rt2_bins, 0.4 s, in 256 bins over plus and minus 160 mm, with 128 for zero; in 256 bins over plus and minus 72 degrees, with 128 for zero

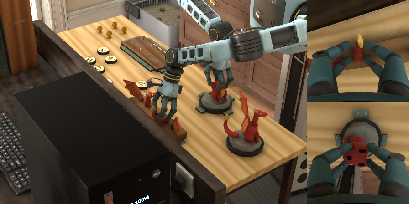R 294 -8 863, -1 2 -100, 24 -97 -2, 26, tips 20 -19 128, 19 24 130, -19 24 130, -19 -24 131. L 550 52 825, 34 18 -92, 0 -98 -19, 28, tips 19 22 131, 19 -22 131, -19 -22 131, -19 22 131. Base. Camera 1100 1446 1931, -29 -77 -57, -94 35 -1

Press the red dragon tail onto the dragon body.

0 128 128 124 128 128 128 229 128 128 128 128 128 128 128 128 128 128 128 128 129 128 125 128 128 128 228 128 123 128 128 133 128 128 133 128 128 123 128 128 128 128
